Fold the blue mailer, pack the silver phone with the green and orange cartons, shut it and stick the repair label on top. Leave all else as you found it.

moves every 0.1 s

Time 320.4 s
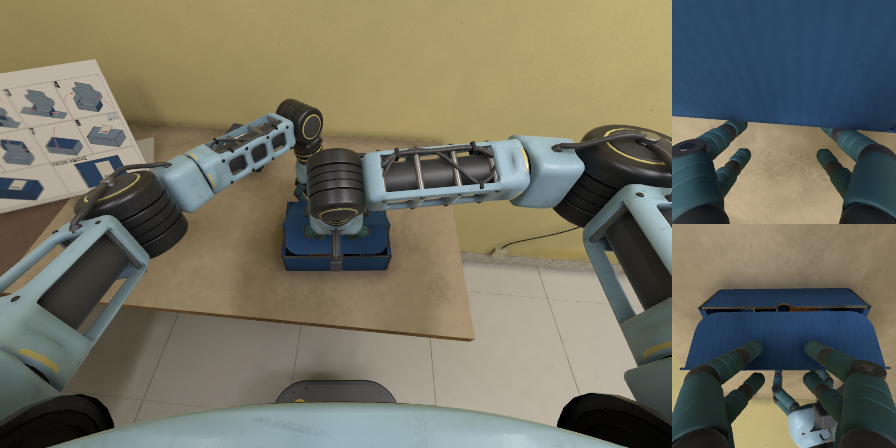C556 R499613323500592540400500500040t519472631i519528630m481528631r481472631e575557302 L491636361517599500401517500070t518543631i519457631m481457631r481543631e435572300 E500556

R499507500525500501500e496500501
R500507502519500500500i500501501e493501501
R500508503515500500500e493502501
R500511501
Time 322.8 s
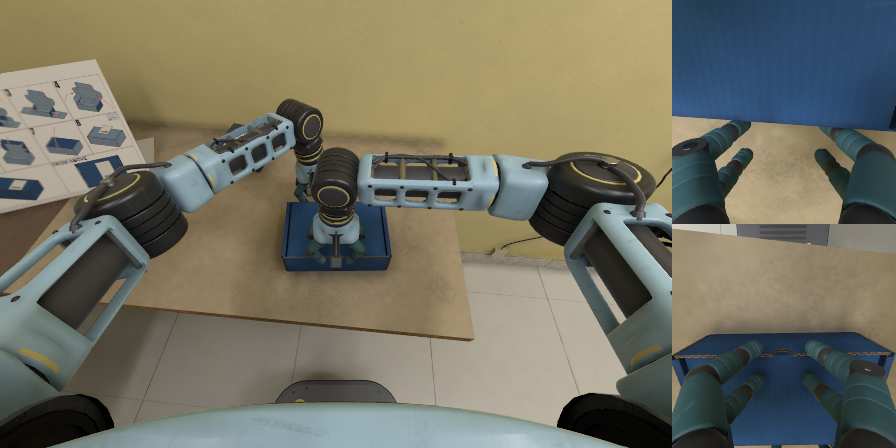C556 R498630319500600501400500500041t519472631i519528631m481528630r481471630e572565301 L491636361517599500401517500065t519542631i519460631m481459631r481541631e435572300 E500556

Rm500501501
hold
hold
R501494499 L500490504r500501500
R502485501499499500500t500505500i500495500m500496501r500505501 L498479510t500491500i500510500m500513500r500487500
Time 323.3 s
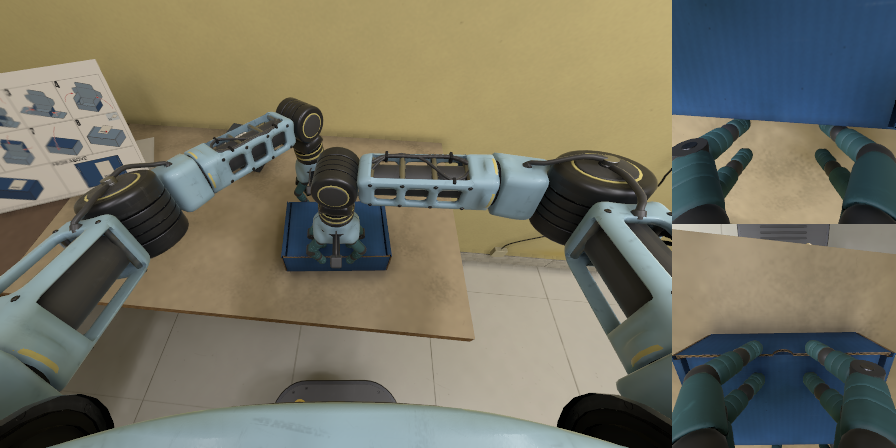C556 R499629319500600500400500500040t519472631i519528631m481528631r481472631e572565301 L491634362517599500401517500066t519542631i519459631m481459631r481541631e435572300 E500556

R510481510500493501500m500495500 L490463512500499499500t500482498i500524497m500527496r500474496
R519481519501486503500t500505500i500495500m500494500r500505500 L480456510502497498500t500473494i500538490m500540489r500460489
R524486522502477506500t500505500i500495500m500494500r500506500 L467465509506490492500t500497500i500502500m500502500r500498500
R523490522503470508500t500504500i500495500m500494500r500506500 L459482509511483485500t500498502i500499502m500497503r500503503
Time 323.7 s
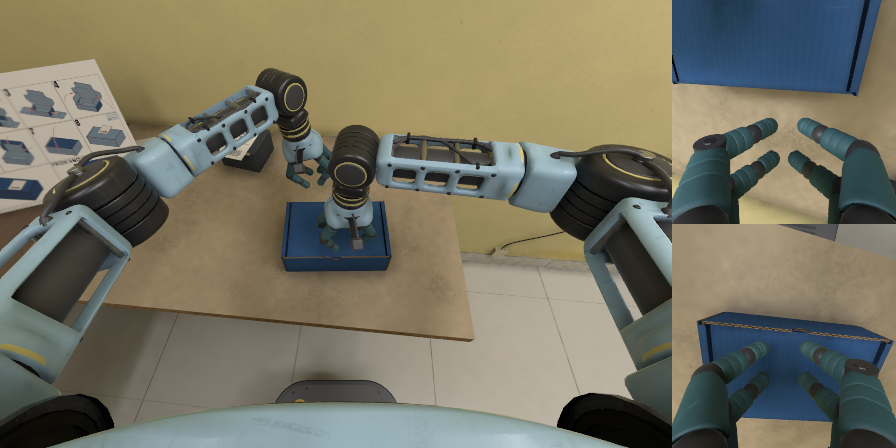C556 R504624325495600501402495483028t519479631i519522631m481522631r481478631e577562300 L484622366522598505403522495024t519523629i519483628m481484628r481516628e430568301 E500556

R520492520503465509500t500505500i500495500m500494500r500506500 L454498510515477480500t500498501i500501501m500500502r500500502
R518493519503463509500t500505500i500495500m500494500r500506500 L452505509516474478500t500484496i500522493m500521493r500479493e430521465
R519493518503463509500t500504500i500495500m500494500r500506500 L452507509517474477500t500497500i500503500m500503500r500497500e437520460
R520493518504463510500t500505500i500495500m500494500r500506500 L453508508517474477500t500504502i500492503m500491503r500508503e445518457
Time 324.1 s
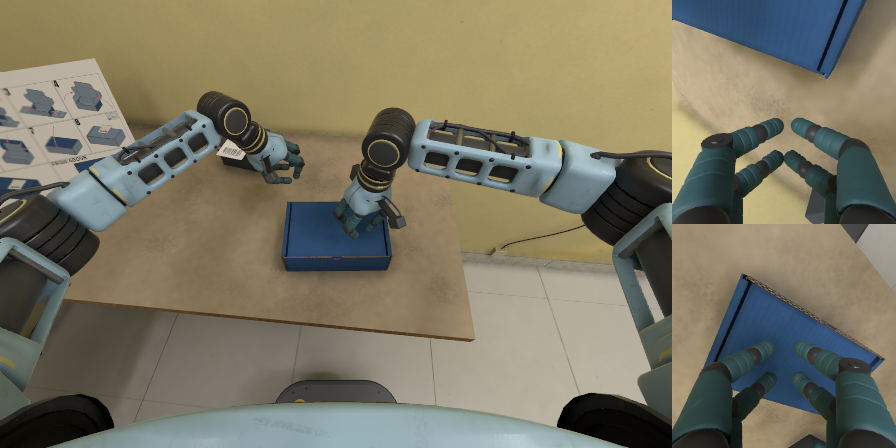C556 R511621331484599500418487444017t519484631i519517631m481515631r481485631e586562297 L470623370539587531415547475010t519516629i519490628m481490628r481510628e407574291 E500556

R520492519504463510500t500504500i500495500m500494500r500506500 L454509509517474477500r500514504
R520493519504463510500t500504500i500495500 L454509509517473477500t500504501m500491502
R519493519504463510500t500501500i500498500m500498499r500502499 L454509509517473476500
R519493519503463509500t500506498i500491497m500490496r500510496 L455509509517473476500
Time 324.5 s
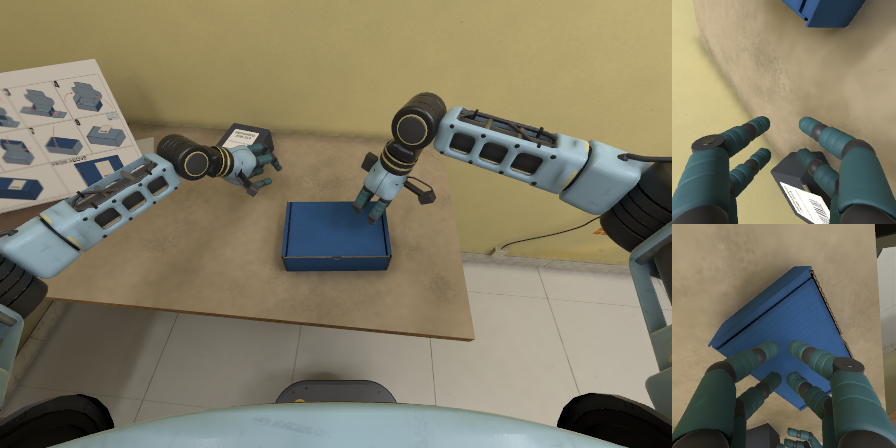C556 R517619338473596495451482415008t519488631i519512631m481510631r481490631e592562294 L454626374545567559441572464027t519522631i519478631m481479631r481521631e393579277 E500556

R519493519504463509500t500501500i500499500m500499500r500501500 L456510509518474477500
R519492519504464509500t500504498i500492497m500493497r500507497 L456510510518474477500
R523491523503468509500t500507497i500488494m500488494r500512494e494497504 L457509510518474477500
R525490525503474507500t500499501i500502501m500503501r500497501 L456510510517474478500
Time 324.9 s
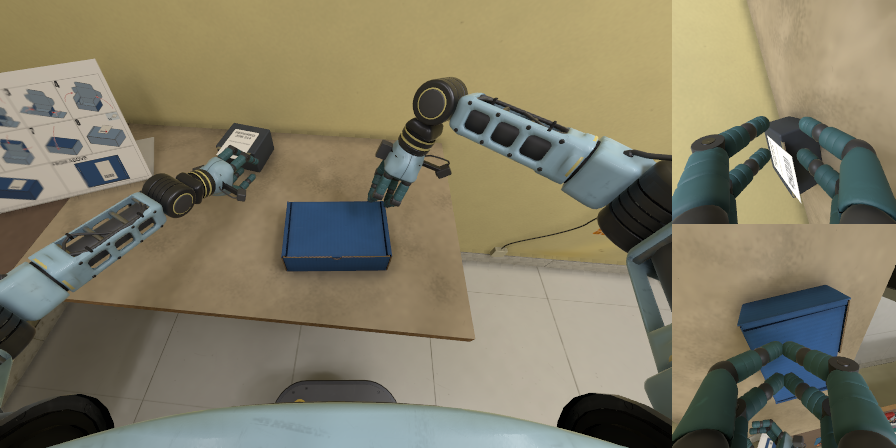C556 R523616345467593486489481402000t519493629i519505628m481506629r481494629e591563294 L440628379538541582473590467028t519522631i519478631m481478631r481522631e390587265 E500556

R520492519502483505500t500498502 L450512511514478482500
R511496510 L446513511511482487500
L458509509507489492500
L476506505
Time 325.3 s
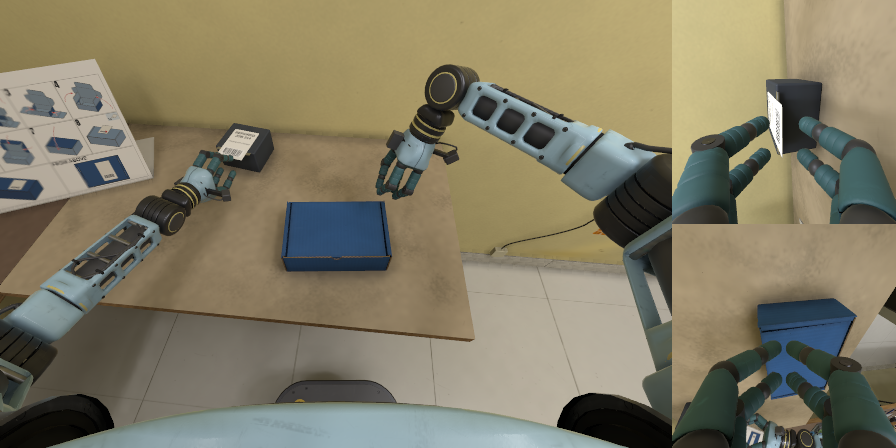C556 R527615349466592483501483402004t519490631i519510631m481510631r481490631e590562295 L425631383528526592492596475028t519522631i519478631m481478631r481522631e393595260 E500556

hold
hold
hold
hold
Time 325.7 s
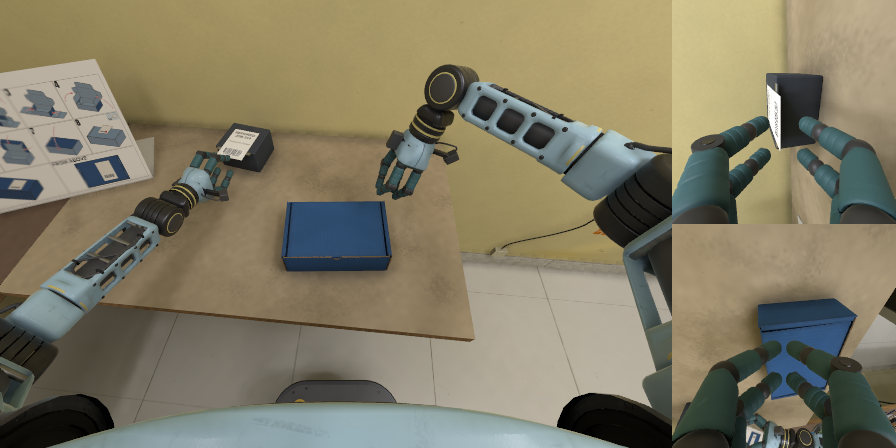C556 R527615349466593484501483401004t519490631i519510631m481510631r481490631e590562295 L423631383527526593493597475028t519522631i519478631m481478631r481522631e393595260 E500556

hold
hold
L502499499
hold
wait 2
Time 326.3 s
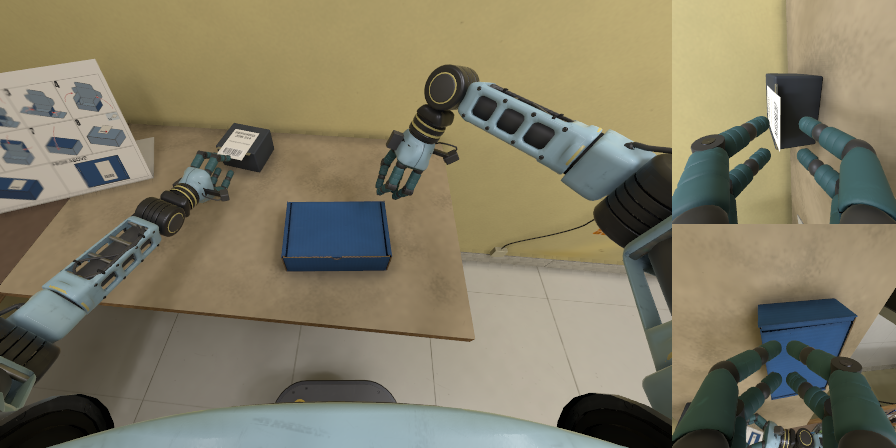C556 R527615349466593484501483401004t519490631i519510631m481510631r481490631e590562295 L424631383527526593493597475028t519522631i519478631m481478631r481522631e394595260 E500556

hold
R501499499 L503501508t500499500i500501500m500501500r500499500
L506501518m500500501r500499500
L508500523t500494498i500509497m500508498r500492498
L507499522t500495500i500505500m500504500r500496500
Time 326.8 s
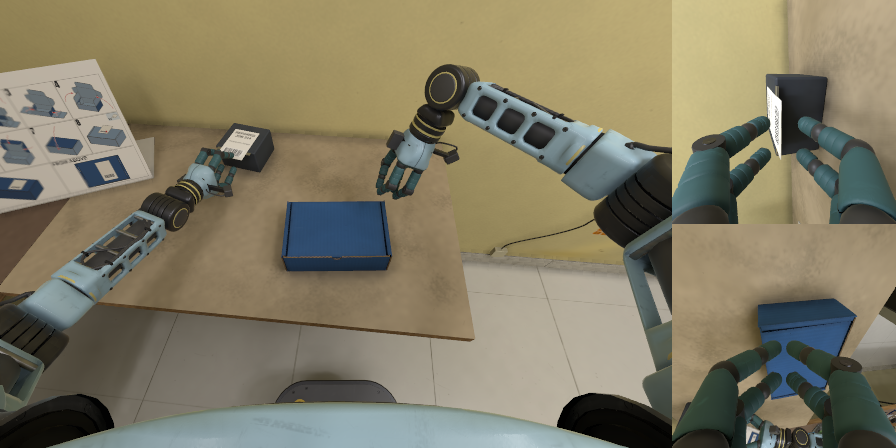C556 R527615349466593484501483401004t519490631i519510631m481510631r481490631e590562295 L425632388527526593493597475024t519520631i519480631m481480631r481520631e396594265 E500556

L505499516i500504500m500504500r500496500
L503498511t500494498i500510497m500510497r500491497
L502498506t500499500i500500501m500501500r500499500
Lt500493498i500510497m500510497r500490497
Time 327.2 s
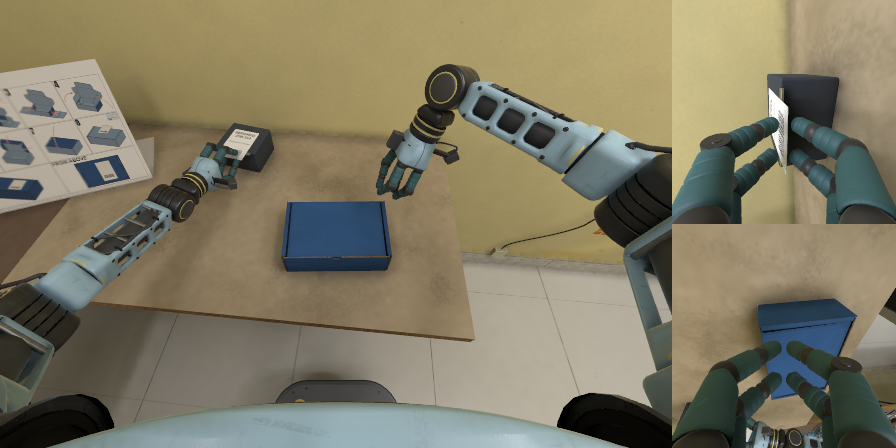C556 R527615349466593484501483401004t519490631i519510631m481510631r481490631e590562295 L426632393527526593493597475010t519514630i519488629m481487629r481513629e398592270 E500556

Lt500503501i500497501m500497501r500504501
Lt500498501i500502501m500501502r500499502
Lt500499502i500501502m500500502r500500502
Lt500497501m500502501
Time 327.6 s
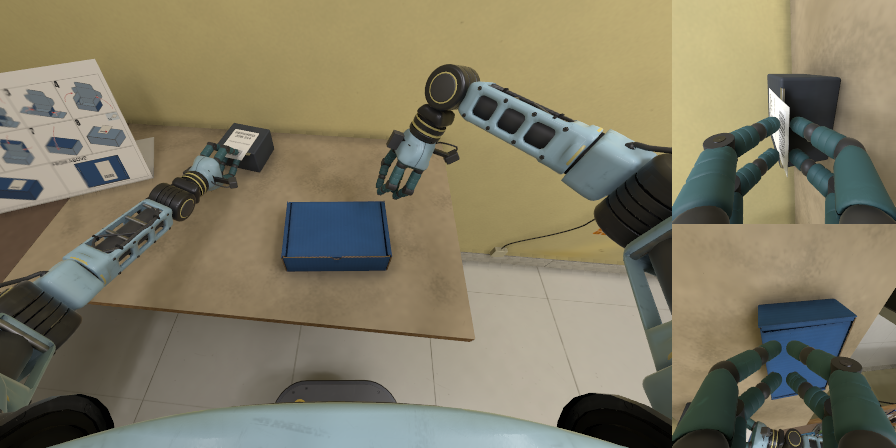C556 R527615349466593484501483401004t519490631i519510631m481510631r481490631e590562295 L426632393527526593493597475008t519513631i519489631m481488631r481513631e398592270 E500556

Lt500495500i500504500m500504500r500496500
Lt500495500i500505500m500505500r500496500
Lt500495500i500505500r500496500
Lt500495500m500505500r500496500
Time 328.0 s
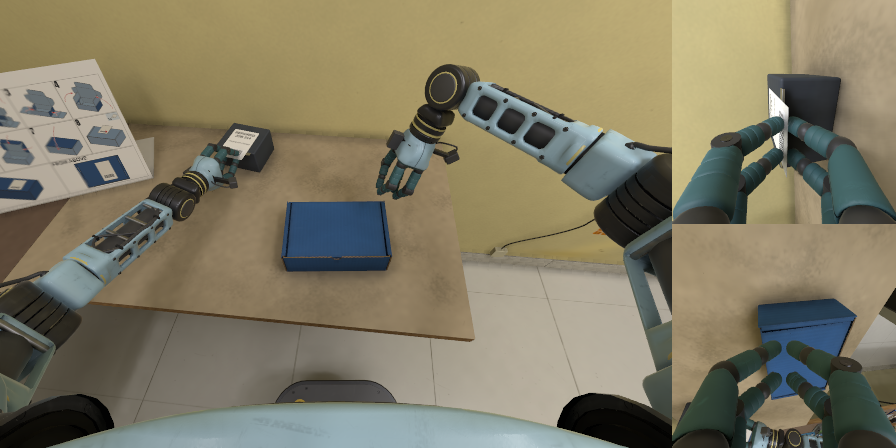C556 R527615349466593484501483401004t519490631i519510631m481510631r481490631e590562295 L426632393527526593493597475000t519508631i519493631m481492631r481509631e398592270 E500556

Lt500500499i500500499r500496500
Lt500490495i500515492m500514493r500487494
Lt500481489i500529481m500527482r500474483
Lt500475484i500538471m500536471r500464472
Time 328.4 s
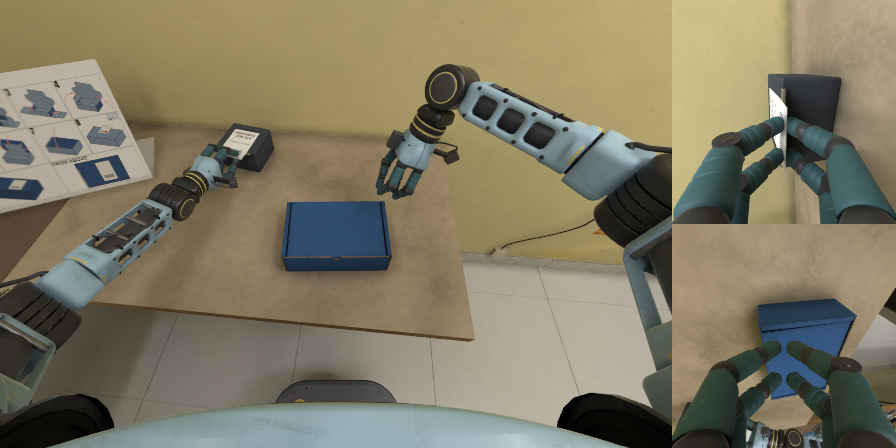C556 R527615349466593484501483401004t519490631i519510631m481510631r481490631e590562295 L426632393527526593493597475000t519506630i519494631m481494631r481507631e398592271 E500556

L501496498
L501492498i500536472r500466474
L500485496m500534473
L500478495
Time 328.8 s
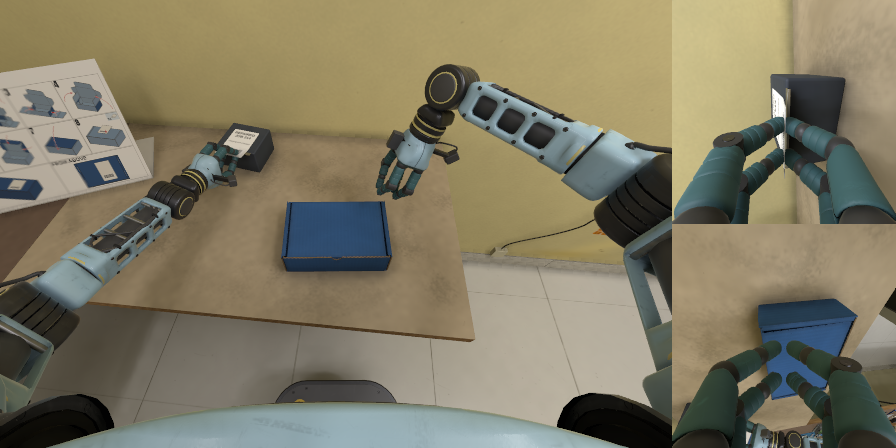C556 R527615349466593483501483402004t519490631i519510631m481510631r481490631e590562294 L427630393527526593493597475000t518505630i519495630m481495630r481505630e397592270 E500556

L499471493499500501500
L500465494498500501500
L500460496
L500457498497500501500
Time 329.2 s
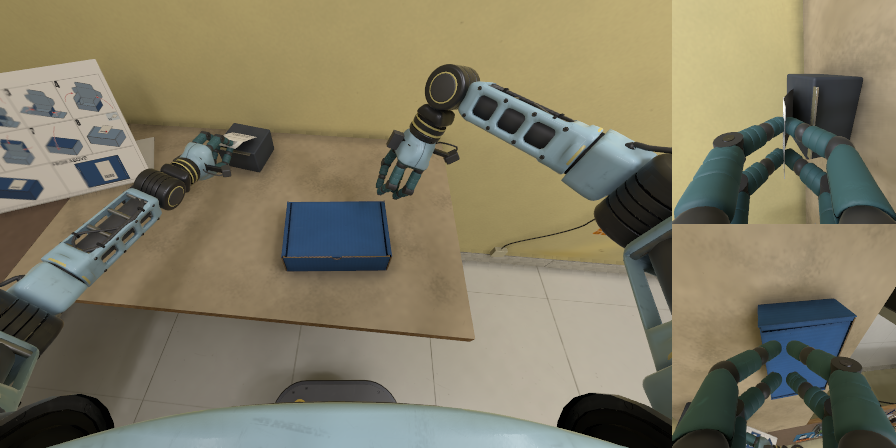C556 R527615349466593484501483401004t519490631i519510631m481510631r481490631e590562295 L426619392526528592492596473000t518505630i519495630m481495630r481505630e394591267 E500556

L502454501
L502456503497500501500
L502468503
L502482502
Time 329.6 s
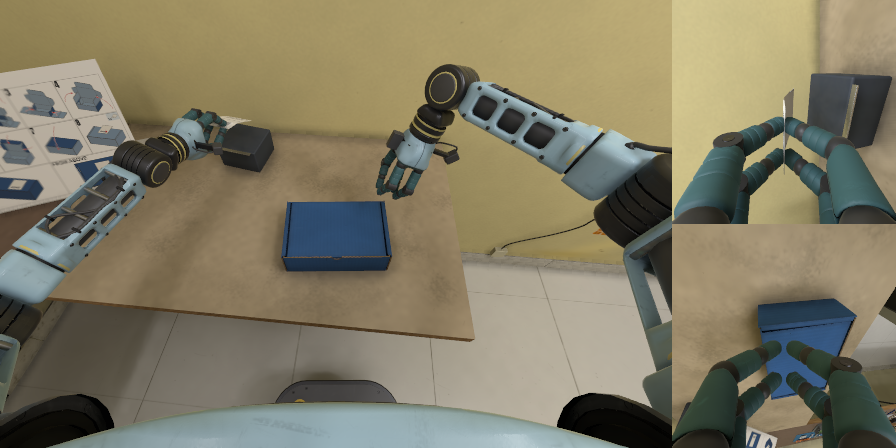C556 R527615349466593484501483402004t519490631i519510631m481510631r481490631e590562295 L426606392526531592491595470000t518505630i519495630m481495630r481505630e391586268 E500556

hold
hold
hold
hold
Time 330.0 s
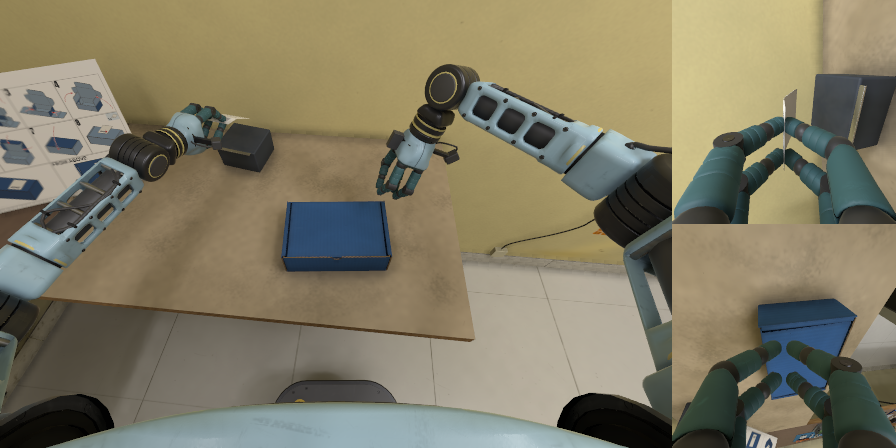C556 R527615349466593484501483402004t519490631i519510631m481510631r481490631e590562295 L426604393526531591491595470000t518505630i519495630m481495630r481505630e391585269 E500556

hold
L519500485499499500500
L536500471497497500500
L550500459496495501500
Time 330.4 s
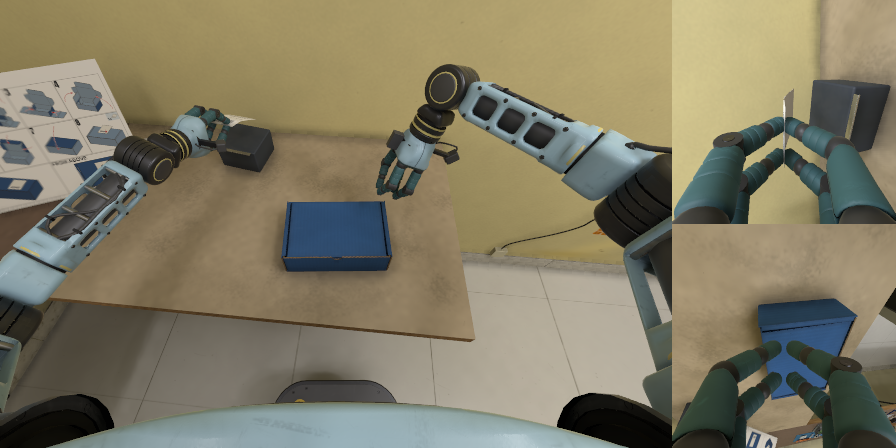C556 R527615349466593484501483402004t519490631i519510631m481510631r481490631e590562295 L431605389525533591492595468000t518505630i519495630m481495630r481505630e392588267 E500556

L552498456496493501500
L553498456497493501500
L553498457497493500500
R500500499 L553499457496494500500
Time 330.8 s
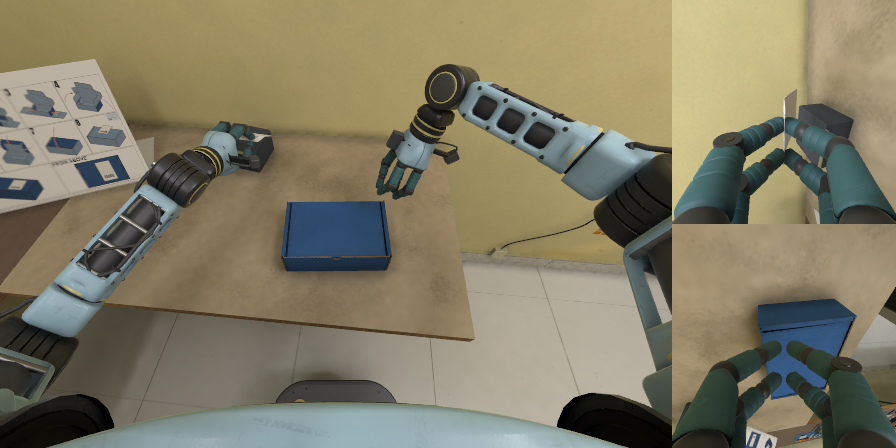C556 R527615349466593484501483402004t519490631i519510631m481510631r481490631e590562295 L448604375518537591493593464000t518505630i519495630m481495630r481505630e399599261 E500556

L554498456496494500500
L554498456496494500500
L555498456496494501500t500478486e538522499
L555499456496494501500e541520500
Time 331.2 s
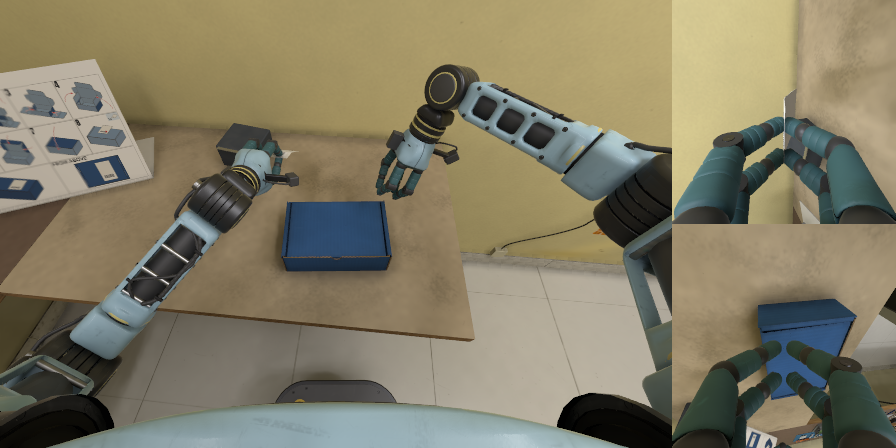C556 R527615349466593484501483402004t519490631i519510631m481510631r481490631e590562295 L465604361512541590495591459000t518505630i519495630m481495630r481505630e410608259 E500556

L555499456496494501500e543518501
L555499456496494500500e547516500
L555499456495494500500e549513500
L555499456495494500500e551510500
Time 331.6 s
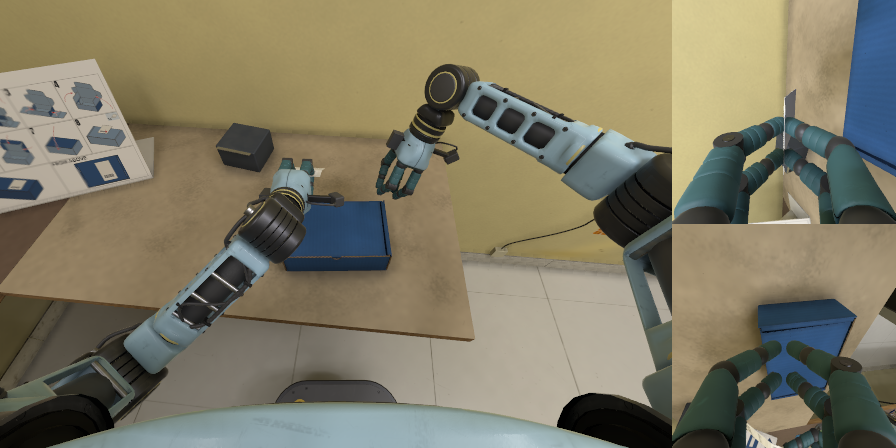C556 R527615349466593484501483402004t519490631i519510631m481510631r481490631e590562295 L483604347505545589498589455000t518505630i519495630m481495630r481505630e424613258 E500556

L553500456496494501500
L549507459497495501500
L542515463497496500500
L528524473
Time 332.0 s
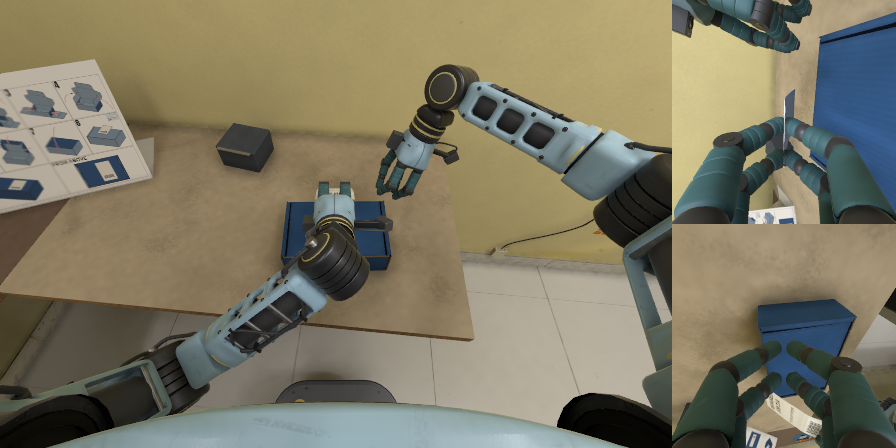C556 R527615349466593484501483402004t519490631i519510631m481510631r481490631e589562295 L499606334499549587500587451000t518505630i519495630m481495630r481505630e439615257 E500556

L515529482
L505531487
R495500499 L501531488
R478502500498500499500 L500530486e488503490
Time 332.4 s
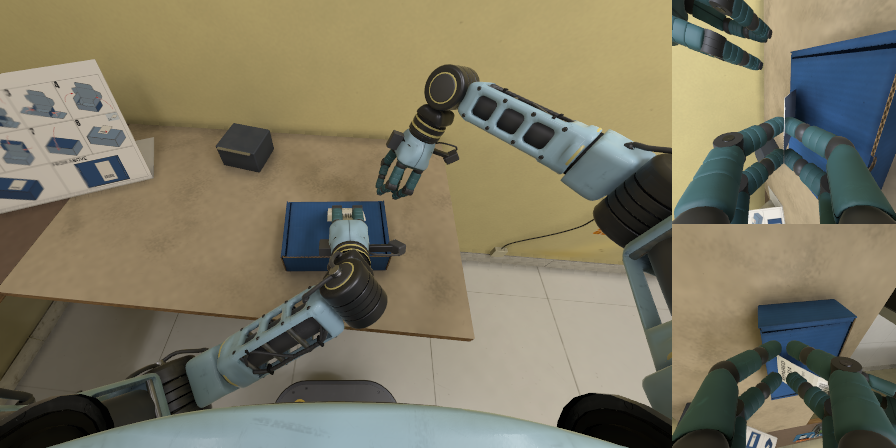C556 R527615349466593484501483402004t519490631i519510631m481510631r481490631e589562295 L503616328499550587501587450000t518505630i519495630m481495630r481505630e439617252 E500556

R457504500496500499500 L499529486499501500500
R441505500494499499500 L499525488495501500500
R435508499494499499500 L498520492491500500500m500535472
R442518495 L499511495491500500500
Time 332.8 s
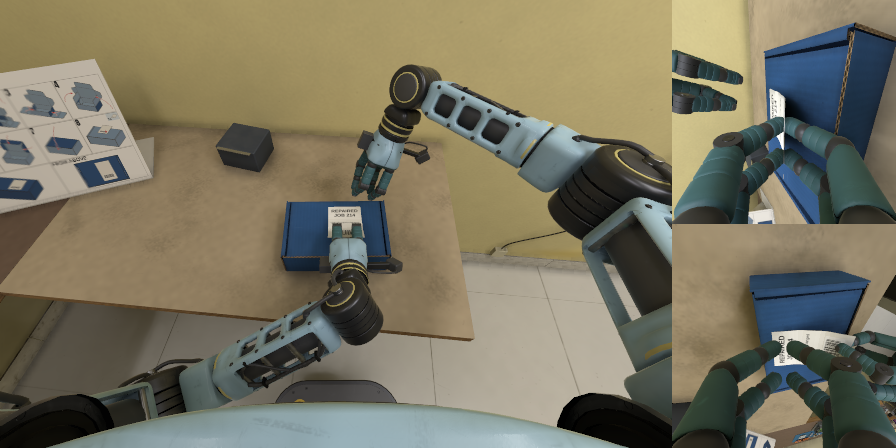C556 R511617349467592478501477403004t519490631i519510631m481510631r481490631e575563301 L503625324499553585500585447000t518505630i519495630m481495630r481505630e437617249 E500556

R454527492497500500500
R472525492 L500501498
hold
R496505497
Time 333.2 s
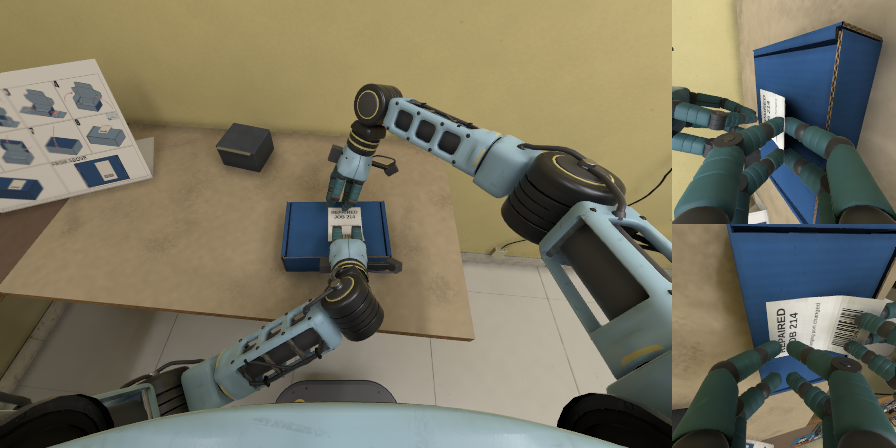C556 R499624347467591475501474404004t519490631i519510631m481510631r481490631e565567302 L503626324499558582500582442000t518505630i519495630m481495630r481505630e438618249 E500556

hold
hold
hold
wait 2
L499499499
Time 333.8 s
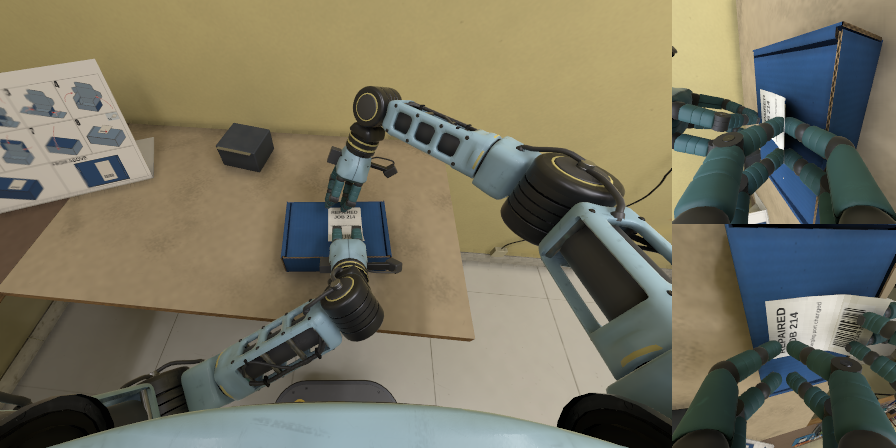C556 R499624347467591475501474403004t519490631i519510631m481510631r481490631e565567302 L503626324499558582500582442000t518505630i519495630m481495630r481505630e438618249 E500556

hold
hold
hold
R500500499
R500504498e499497501
